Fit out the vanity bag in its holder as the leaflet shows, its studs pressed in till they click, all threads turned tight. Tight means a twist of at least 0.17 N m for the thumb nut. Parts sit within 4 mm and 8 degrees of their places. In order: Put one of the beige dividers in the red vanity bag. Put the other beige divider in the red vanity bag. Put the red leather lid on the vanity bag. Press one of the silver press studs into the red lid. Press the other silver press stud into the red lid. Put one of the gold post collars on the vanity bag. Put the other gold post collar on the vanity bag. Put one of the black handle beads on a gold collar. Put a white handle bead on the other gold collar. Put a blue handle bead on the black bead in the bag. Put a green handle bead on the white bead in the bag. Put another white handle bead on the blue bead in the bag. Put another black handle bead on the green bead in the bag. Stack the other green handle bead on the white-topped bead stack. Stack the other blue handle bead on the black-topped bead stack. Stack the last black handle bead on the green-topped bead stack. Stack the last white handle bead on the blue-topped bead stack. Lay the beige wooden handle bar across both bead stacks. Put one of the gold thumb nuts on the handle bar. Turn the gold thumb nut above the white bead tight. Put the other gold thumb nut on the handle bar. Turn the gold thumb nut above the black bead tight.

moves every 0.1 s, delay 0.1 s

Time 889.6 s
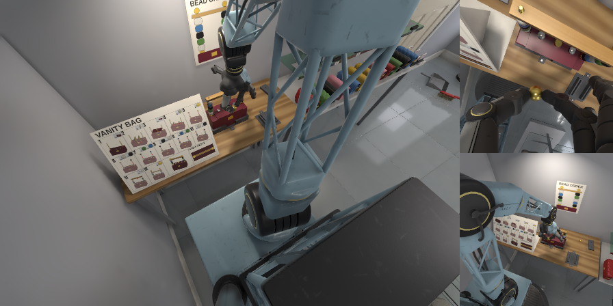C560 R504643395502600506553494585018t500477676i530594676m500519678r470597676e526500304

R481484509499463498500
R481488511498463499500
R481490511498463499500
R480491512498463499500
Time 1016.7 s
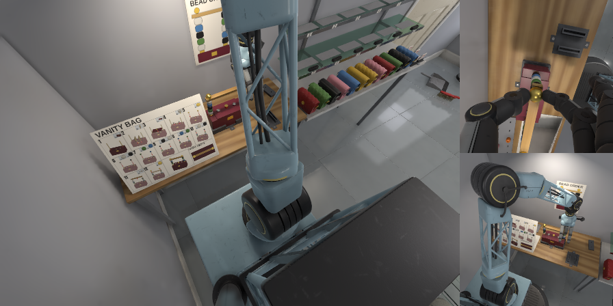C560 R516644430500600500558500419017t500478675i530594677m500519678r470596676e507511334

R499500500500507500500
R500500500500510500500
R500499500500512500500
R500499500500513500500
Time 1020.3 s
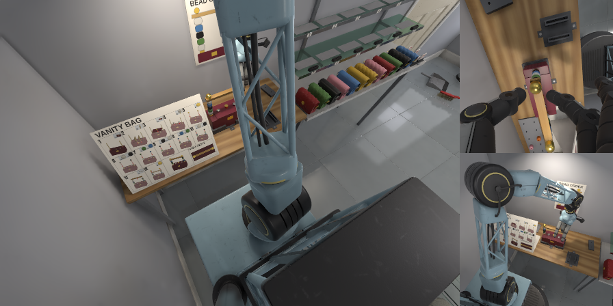C560 R516634428500600501523501403041t500467675i530609668m500531678r470612668e507508325

R505460469t500497500i500511491m500503500r500509492
R505466472r500507494
R504477479i500503497r500503497
R501490489i500505496r500505496
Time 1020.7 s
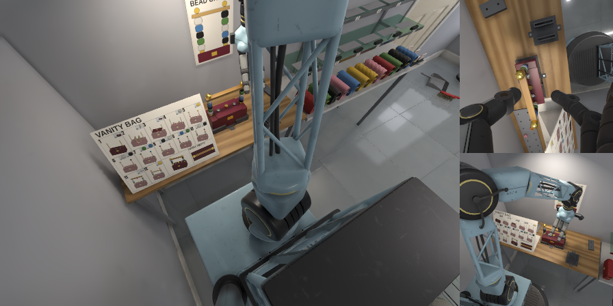C560 R517619417500600501523501403050t500462676i530619662m500535678r470620661e517502310

R500497497i500505496
Ri500505496
hold
hold
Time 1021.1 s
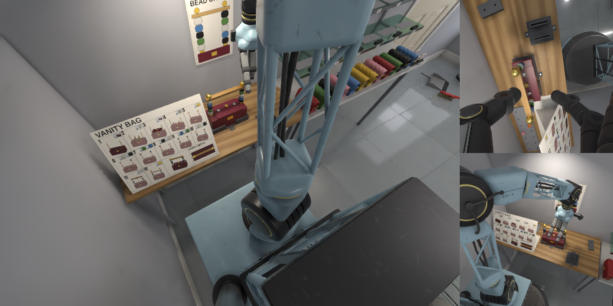C560 R518618415500600501523501403050t500462676i530624658m500535678r470625657e518502309

hold
hold
hold
hold
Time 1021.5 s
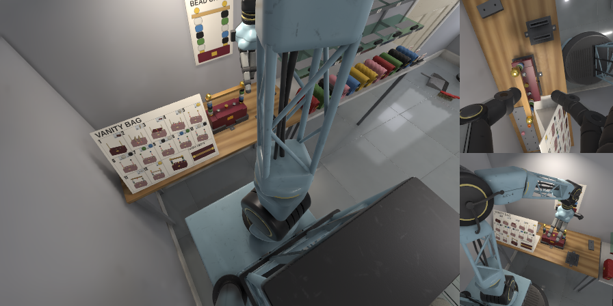C560 R518618415500600501523501403050t500462676i530625657m500535678r470625657e518502309

hold
hold
hold
hold
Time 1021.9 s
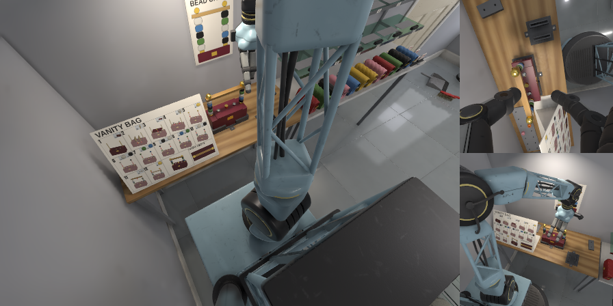C560 R518618415500600501523501403050t500462676i530625657m500535678r470625657e518502309

done
